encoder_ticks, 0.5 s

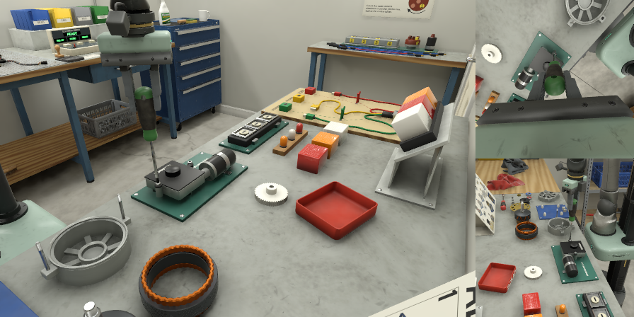R joints -40 5 8 89 -1 86 -86, 334 314 225, 0 0 -100, -73 -68 0, 31. Torso joints 365. Base. Camera 784 -44 415, -50 72 -48, 82 57 0
1598,2101,2137,3062,2042,3030,1073,31,365,0,0,2048

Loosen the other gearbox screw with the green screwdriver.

1630,2106,2174,3060,2037,3028,469,22,365,0,0,2048
